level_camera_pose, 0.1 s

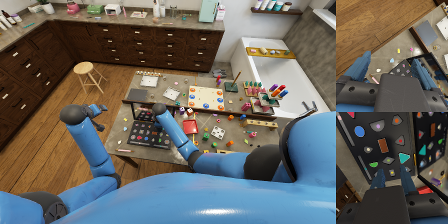R -49 765 357, -1 100 0, 20 0 98, 36. L -383 558 342, -21 83 52, 81 -15 56, 94. Base. Camera 864, 0 84 54, 100 0 0
R488691339499600500520500598036 L404640336479583552581485556094 B500500500

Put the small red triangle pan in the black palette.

R502689344500600500548500588036
